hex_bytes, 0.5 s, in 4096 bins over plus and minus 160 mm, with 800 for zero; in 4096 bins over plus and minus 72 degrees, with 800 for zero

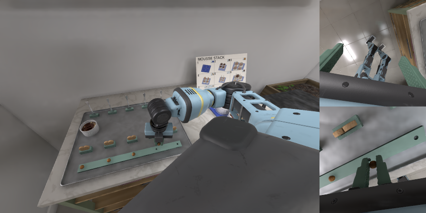R -4 483 282, -1 100 1, 100 1 0, 15. L -395 202 -126, 1 100 -1, 36 1 93, 110. Base. Head -39 42. Camera 537, 0 67 74, 100 0 0

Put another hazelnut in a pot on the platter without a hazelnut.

AAACE65C47F98078B0E70800800800800800800000800800800800800
